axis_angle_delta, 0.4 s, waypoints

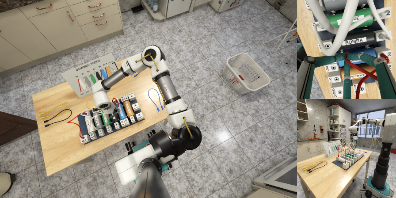R 389 89 144, 0 0 -100, 72 -69 0, 2, tips 0 -9 200, 7 4 200, -4 4 199. Base. Camera 46 -29 1122, 32 -16 -93, -44 -90 0

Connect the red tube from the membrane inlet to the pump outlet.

position: -4.0 0.9 0.5; rotation: -0.02 0.02 -1.00 8.1; gripper: 2.0; thumb: 0.0 1.8 -0.8; index: -2.4 -1.4 -1.2; middle: 2.0 -1.4 -1.0
